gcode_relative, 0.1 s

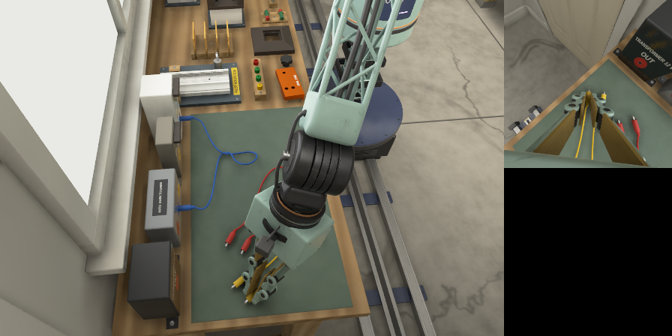R 977 -538 770, 22 -28 -93, -78 -62 0, 12. Base. Camera 1227 -571 1546, -58 5 -82, 10 100 0

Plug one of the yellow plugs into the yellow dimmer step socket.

G91 G1 X-0.7 Y-0.5 Z4.4 A0.0 B0.0 C0.0 S0.0
